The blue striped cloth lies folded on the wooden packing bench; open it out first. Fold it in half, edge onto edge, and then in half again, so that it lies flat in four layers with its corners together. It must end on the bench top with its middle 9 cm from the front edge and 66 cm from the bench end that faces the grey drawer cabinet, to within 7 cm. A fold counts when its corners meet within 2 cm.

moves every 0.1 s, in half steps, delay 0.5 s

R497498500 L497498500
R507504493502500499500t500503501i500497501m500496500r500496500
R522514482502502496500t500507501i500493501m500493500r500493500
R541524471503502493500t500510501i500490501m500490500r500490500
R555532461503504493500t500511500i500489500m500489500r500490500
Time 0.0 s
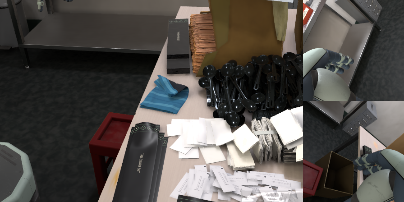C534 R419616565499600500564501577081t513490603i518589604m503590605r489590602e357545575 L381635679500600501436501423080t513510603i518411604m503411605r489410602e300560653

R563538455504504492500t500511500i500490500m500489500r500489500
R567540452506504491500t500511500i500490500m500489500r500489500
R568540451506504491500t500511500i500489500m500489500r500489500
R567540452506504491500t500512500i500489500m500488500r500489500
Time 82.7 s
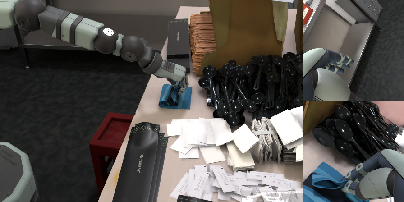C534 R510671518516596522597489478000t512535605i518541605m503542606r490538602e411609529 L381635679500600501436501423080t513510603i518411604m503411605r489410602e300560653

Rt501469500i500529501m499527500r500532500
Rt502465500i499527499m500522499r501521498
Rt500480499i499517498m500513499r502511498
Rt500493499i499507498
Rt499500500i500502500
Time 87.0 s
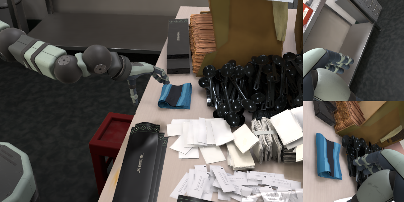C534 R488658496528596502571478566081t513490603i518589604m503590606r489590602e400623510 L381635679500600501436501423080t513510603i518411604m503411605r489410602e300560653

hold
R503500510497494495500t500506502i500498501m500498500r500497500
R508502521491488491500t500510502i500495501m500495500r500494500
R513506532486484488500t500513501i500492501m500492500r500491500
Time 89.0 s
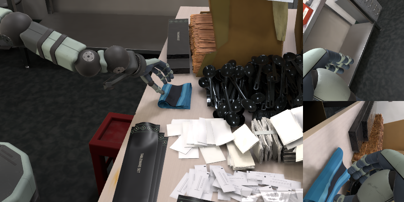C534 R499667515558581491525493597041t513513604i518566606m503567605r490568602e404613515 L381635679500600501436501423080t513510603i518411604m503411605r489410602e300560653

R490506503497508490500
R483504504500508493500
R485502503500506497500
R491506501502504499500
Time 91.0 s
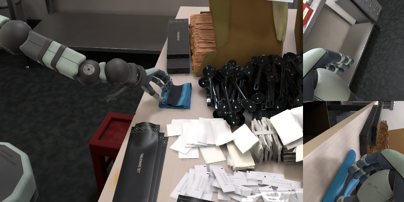C534 R499674516563578495517492598042t513512605i518566606m503567605r490568602e402618513 L381635679500600501436501423080t513510603i518411604m503411605r489410602e300560653

R493504500
hold
Rt503499500
R496498501
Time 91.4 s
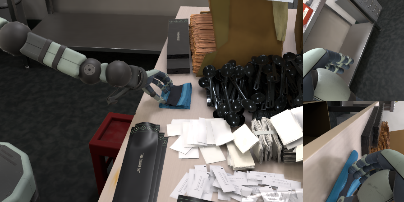C534 R499676516563578495516492598042t511512604i518566606m503567605r490568602e402619513 L380635679500600501436501423080t513510603i518411604m503411605r489410602e300560653

hold
Rt504500500i500501499
hold
Rt503500501
Rt503500501
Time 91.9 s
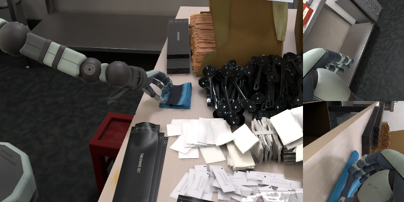C534 R499676516563578495517493598042t511512604i518566606m503567605r490568602e402619513 L380635679500600501436501423080t513510603i518411604m503411605r489410602e300560653

R492492499t503496501i500504501m500504500r500503500
R492478499t504491500i500507501m500507500r500507500
R492460496503502500500t503486499i500510500m500510500r500510500
R490442493504506502500t500486499i500511500m500511500r500511500
R482444486507510507500t498489500i500511500m500511500r500510500
R477460475514516512500t497491499i500510499m500511500r500508500
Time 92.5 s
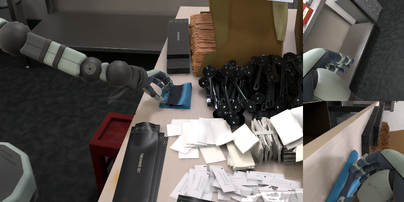C534 R499676516563578495517492598043t512511605i518567605m503567605r490568602e402619513 L380635679500600501436501423080t513510603i518411604m503411605r489410602e300560653

R474476467517522517500t498494499i500508499m500509500r500509500
R474484464517524517500m500506500r500506500
R474484464516524518500r500504500
R474482464516524518500
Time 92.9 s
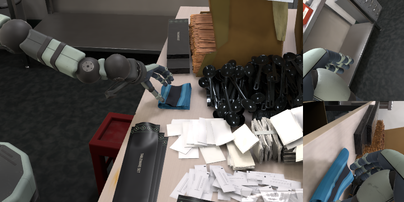C534 R498667514561579495520491598069t515497604i518579605m503579605r489579602e403617514 L381635679500600501436501423080t513510603i518411604m503411605r489410602e300560653

R476482466517524517500r500501500
R476484466516524516500
R476484466514522517500
R477486467514520517500
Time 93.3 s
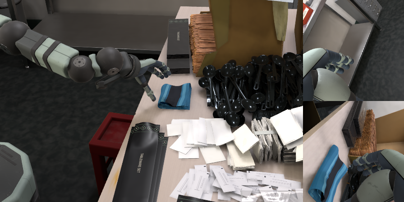C534 R494663507551586495536484592081t512490603i518589604m503589605r489589602e401619512 L381635679500600501436501423080t513510603i518411604m503411605r489410602e300560653

R481486474512518513500
R485490479510514510500
R488492487505508507500
R492496496501504502500
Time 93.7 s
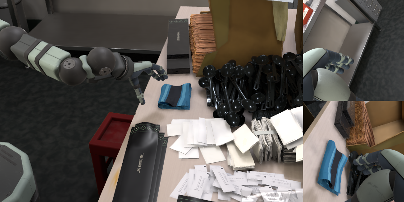C534 R489660500539592497554480582081t512490603i518589604m503589605r489590602e400622510 L381635679500600501436501423080t513510603i518411604m503411605r489410602e300560653

hold
R496498501500500500500
hold
hold
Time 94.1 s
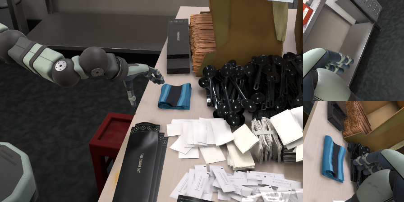C534 R485658494530595502565479573081t512489603i518589604m503589605r489590602e399623510 L381635679500600501436501423080t513510603i518411604m503411605r489410602e300560653

hold
hold
hold
R498496501
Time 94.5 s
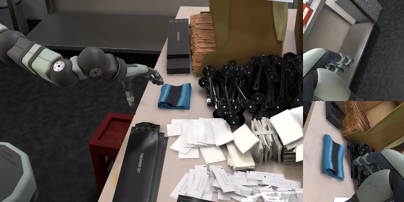C534 R485658494529596501566479572081t512489603i518589604m503589605r489590602e399623510 L381635679500600501436501423080t513510603i518411604m503411605r489410602e300560653

hold
hold
hold
hold
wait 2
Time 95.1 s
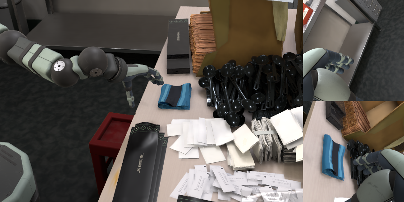C534 R485657494529596501566479572081t512489603i518589604m503589605r489590602e399623510 L381635679500600501436501423080t513510603i518411604m503411605r489410602e300560653

hold
hold
hold
hold
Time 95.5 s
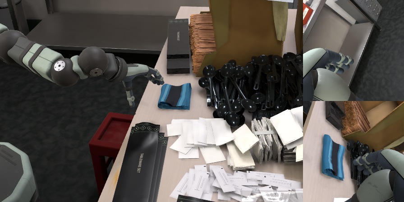C534 R485657494529596501566479572081t512489603i518589604m503589605r489590602e400623510 L381635679500600501436501423080t513510603i518411604m503411605r489410602e300560653

hold
hold
hold
hold
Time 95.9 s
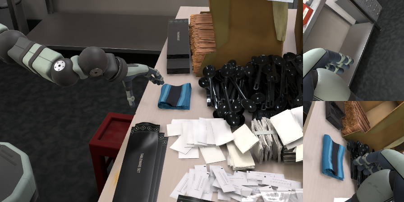C534 R485657494529596501566479572081t512489603i518589604m503589605r489590602e400623510 L381635679500600501436501423080t513510603i518411604m503411605r489410602e300560653

done
